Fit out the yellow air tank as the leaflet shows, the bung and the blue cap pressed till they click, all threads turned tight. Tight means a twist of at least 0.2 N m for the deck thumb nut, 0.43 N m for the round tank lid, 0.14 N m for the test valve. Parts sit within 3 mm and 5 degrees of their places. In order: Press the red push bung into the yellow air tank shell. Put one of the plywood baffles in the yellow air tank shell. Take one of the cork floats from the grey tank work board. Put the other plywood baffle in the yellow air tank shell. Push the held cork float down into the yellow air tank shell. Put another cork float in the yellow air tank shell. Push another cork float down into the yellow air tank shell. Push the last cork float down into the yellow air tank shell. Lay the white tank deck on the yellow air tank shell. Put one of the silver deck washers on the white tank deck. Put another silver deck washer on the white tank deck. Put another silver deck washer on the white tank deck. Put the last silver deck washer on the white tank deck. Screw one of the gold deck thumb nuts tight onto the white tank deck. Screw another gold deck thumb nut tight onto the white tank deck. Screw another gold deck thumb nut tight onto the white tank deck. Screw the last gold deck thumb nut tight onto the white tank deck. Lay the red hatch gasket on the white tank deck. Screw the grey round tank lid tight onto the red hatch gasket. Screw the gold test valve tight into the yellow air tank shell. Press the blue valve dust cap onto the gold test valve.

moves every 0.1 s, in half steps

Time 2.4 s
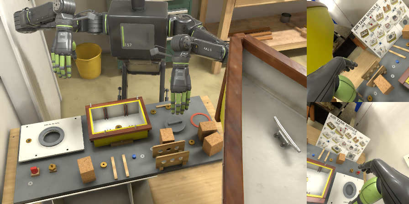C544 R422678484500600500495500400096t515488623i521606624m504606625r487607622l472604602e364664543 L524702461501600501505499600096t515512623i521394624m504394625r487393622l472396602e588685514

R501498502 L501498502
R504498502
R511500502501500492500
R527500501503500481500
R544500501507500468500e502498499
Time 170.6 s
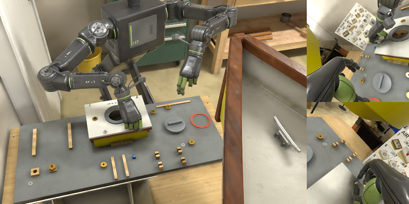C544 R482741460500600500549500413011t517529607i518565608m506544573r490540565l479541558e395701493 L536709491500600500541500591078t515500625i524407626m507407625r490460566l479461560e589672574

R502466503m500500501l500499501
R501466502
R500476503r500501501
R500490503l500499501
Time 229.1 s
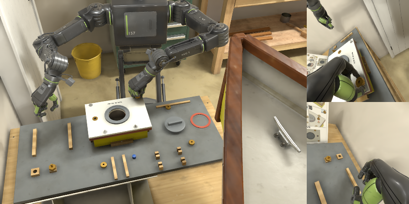C544 R394724463500600500431500428010t517529607i517565608m506543574r490540566l479539559e376697547 L484738507500600500596500526010t517471624i515436625m507455563r490459557l478459551e575679544

L501498502500580497500
L501500502500592497500
L500500503502600499500e425536472
L500500503502606499500
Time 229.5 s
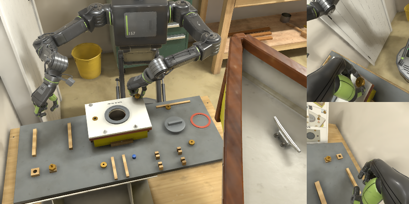C544 R394724463500600500431500428010t517529607i517565608m506543574r490540566l479539559e376697547 L484738507500600500592500462010t517471624i515437625m507455563r490458556l478458551e565688539

L500500503499610498500e386506472
L501498504499612498500
L501498504499598496500
L501498504499576496500
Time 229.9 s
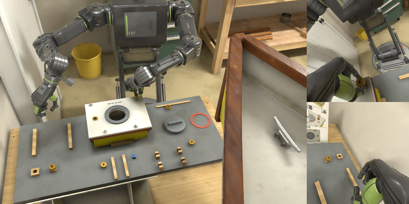C544 R393724463500600500431500428010t517529607i517565608m506543574r490540566l479539559e376697547 L484738507499600500539500408010t517471624i515437625m507455563r490458556l478458551e542689535

L501498504499548496500
L501498504500520497500
L502498503499506498500t497488496r500499500
hold
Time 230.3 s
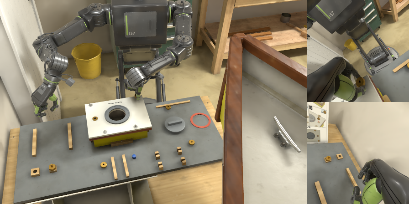C544 R394724463500600500431500428010t517529607i517565608m506543574r490540566l479539559e376697547 L484738507499600500518501402010t517471624i515437625m507455563r490458556l478458551e536688535

Lt498489497i502510497
L501498502499484498500t500495499i501504499e509492499
L503498500499462498500t501500500i500499500r500501500
L503498500498436501500t501502500i499497500
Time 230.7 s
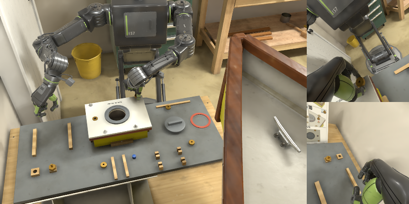C544 R393724463500600500431500428010t517529607i517565608m506543574r490540566l479539559e376697547 L484738507500600500531500405012t516472624i516436626m507455563r490457556l478458551e539688535

L503500500500412503500t501505500i499496500
L506498501500396503500t500505500i500495500m500501504r500501502l500501501e610504514
L506498501500390503500t499503500m500502507r500501506l501502505
L504498502500394503500m500502507r500501506l500501504e599484526
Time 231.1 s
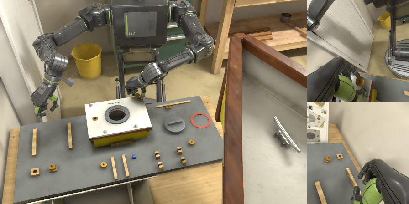C544 R394724463500600500431500428010t517529607i517565608m506543574r490540566l479539559e376697547 L484739507501600499586499449019t517477624i515430626m507456567r490459559l478460552e561688538

L502496503500398503500t499500500m499500506r500501503l500500504e577464527
L504496502500408503500m499499504r500500502l500501504e557442526
L504498502498420504500m500500502r500500502l501501504
L504498502497430502500m500500502r500500502
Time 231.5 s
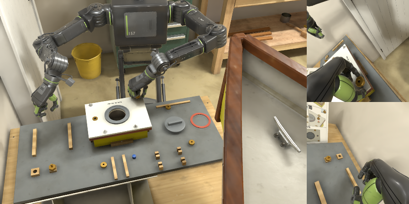C544 R393724463500600500431500428010t517529607i517565608m506543574r490540566l479539559e376697547 L485739507500600500599500516019t516477624i516429626m506457573r490460563l478461558e574678543

L502496503500434503500i499501500r500500502
L502498503501436502500r500500502
L501498504501438502500e490482500
L501498504500436500500e497524492
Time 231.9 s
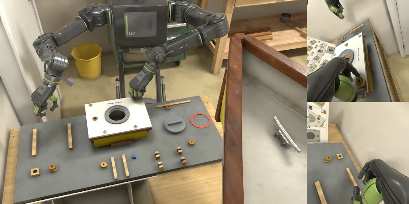C544 R393724463500600500431500428010t517529607i517565608m506543574r490540566l479539559e376697547 L485738507500600500580500560019t516477624i515430626m506457574r490460566l479461559e573668545

L502500503498428501500e494554485
L501498502498410501500e468550476
L500496500498398501500
L498496501498390501500e413500470
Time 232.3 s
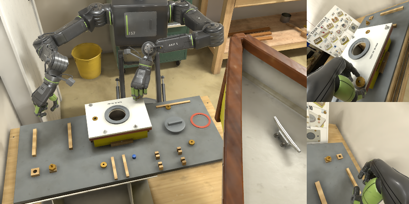C544 R394724463500600500431500428010t517529607i517565608m506543574r490540566l479539559e376697547 L485738507500600500528500596019t516477624i515430626m506457574r490460566l479461559e567676540

L500498503498388501500
L501498504500386500500e393492479
L502498503500386500500
L502496503500392500500
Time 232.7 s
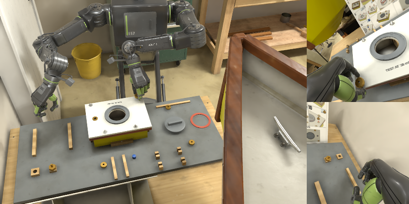C544 R393724463500600500431500428010t517529607i517565608m506543574r490540566l479539559e376697547 L484738507499600499447500585019t516477624i515430626m506457574r490460566l479461559e546676536

L502498506500404500500t499495500i500506500
L502498506500422500500
L501498504500448500500t499495500i500507500e460510501
L502500503500472500500t500495500
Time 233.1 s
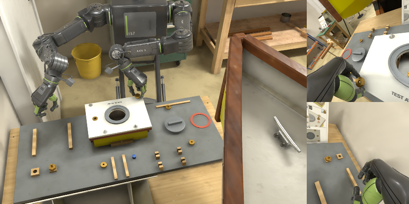C544 R394724463500600500431500428010t517529607i517565608m506543574r490540566l479539559e376697547 L484738507500600499409500542012t515472624i515434626m506457574r490460566l479461559e534681535

L502498503500496500500t500495500i500501499
L502498503502526499500t501496499i501507498e510486500
L501498502502556499500t501492498i502512497m500500497r500500498l500500498
L503498500500584500500t501488496i503516495r500500497e556466503
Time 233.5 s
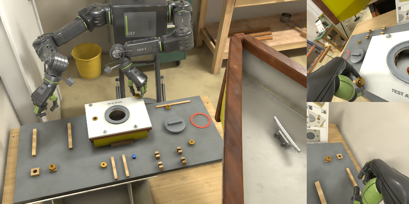C544 R394724463500600500431500428010t517529607i517565608m506543574r490540566l479539559e376697547 L484738507500600500418501557010t515471625i515435626m506457573r490460565l479461559e537678535

L503498500500602500500m500500497r500500497l501500497e571462507
L503498500500610497500i502514496m500500497r500500497
L501498502500608497500m500500497r500500497l501499498e591488515
L501498502502610499500m500500497r500500497l500500498
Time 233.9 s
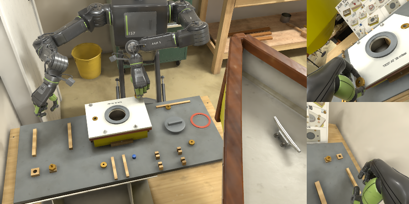C544 R394724463500600500431500428010t517529607i517565608m506543574r490540566l479539559e376697547 L485738507501600500482500598010t515471624i515437625m506456569r490460561l479460556e555672538

L502498503502608499500e595504524
L504498502500600500500m500500497r500499497l500500498
L504500502500594500500e563504524
L502500503503586500500m500500497r500499498l500499498
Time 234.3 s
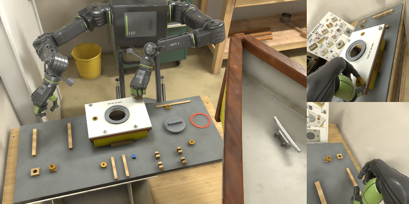C544 R394724463500600500431500428010t517529607i517565608m506543574r490540566l479539559e376697547 L485738507501600499556500583009t516471624i515436626m506456566r490459558l479460553e572673543

L503498500503576500500
L503498500501570502500m500499498r500499498
L503500500500568500500l500499499
L503500500502566499500e494532492
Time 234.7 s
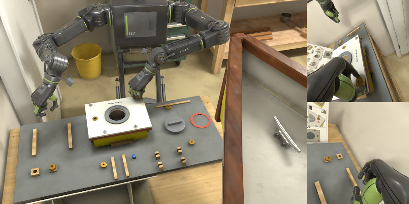C544 R393724463500600500431500428010t517529607i517565608m506543574r490540566l479539559e376697547 L485738507501600499591500541010t516471624i515436626m506455563r490458556l478459552e576676544

L501498502502568499500t499488497r499499499
L501500502502578499500
L501500502503588498500
L501500502503596498500e429538471
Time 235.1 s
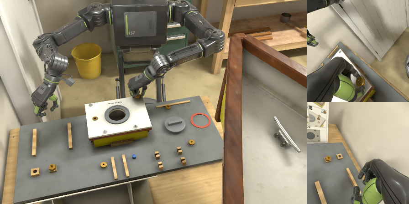C544 R394724463500600500431500428010t517529607i517565608m506543574r490540566l479539559e376697547 L484738507501600498599499485010t516471624i515436626m506455563r490457556l478459551e570686541

L502500503503604498500
L501498504503610498500e391510473
L501498504502612496500
L501498504502602496500
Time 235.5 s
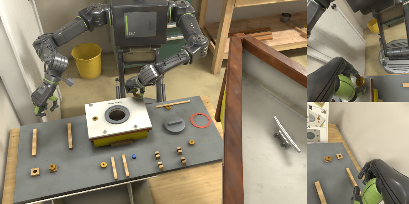C544 R393724463500600500431500428010t517529607i517565608m506543574r490540566l479539559e376697547 L484739507500600499559499419010t516470624i515436626m506455563r490457556l478459551e549689535

L502498503502584496500
L502498503500556497500e431490499
L502498503500528497500
hold
